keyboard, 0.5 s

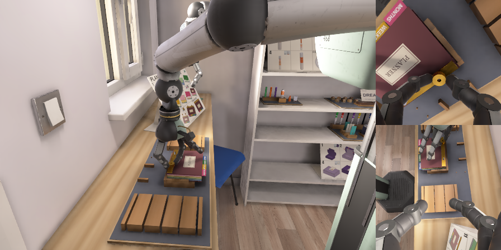R -5 192 889, -5 82 -58, -100 -1 7, 31, tips 0 -25 145, 23 100 132, 0 24 147, -23 102 129. L -52 381 615, 0 100 0, -77 0 -64, 17, tips 0 19 145, 23 -103 129, 0 -16 146, -23 -102 129. Base. Camera 455, 0 38 92, 100 0 0

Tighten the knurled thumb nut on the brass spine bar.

L> d1 f1 s1 e47 x17 thumb 0 -19 -9 index 0 7 6 middle 0 30 -16 ring 0 6 6
